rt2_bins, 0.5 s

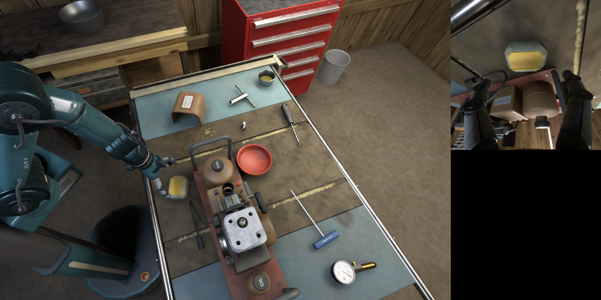R 264 -328 99, 14 -31 -94, 91 41 0, 102, tips 0 -58 123, 10 58 124, -10 58 124. Camera 63 -629 797, 46 22 -86, 43 -90 0

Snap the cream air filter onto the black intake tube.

0 132 119 78 128 128 128 36 128 126 127 128 128 126 128 128 126
